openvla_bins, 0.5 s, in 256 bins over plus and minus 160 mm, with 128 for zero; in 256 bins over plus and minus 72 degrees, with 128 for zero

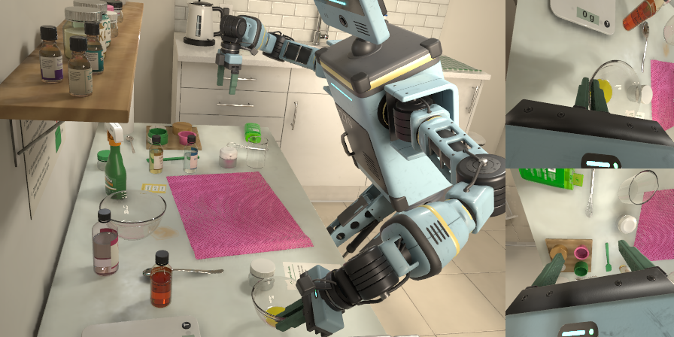R -95 -291 1693, -14 91 40, 43 42 -80, 101. L 58 288 901, -67 55 50, -4 -70 72, 6. Base. Camera 714, 10 -90 -43

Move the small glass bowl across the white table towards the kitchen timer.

168 151 208 127 71 109 223 117 65 193 126 144 135 0 128 128 128
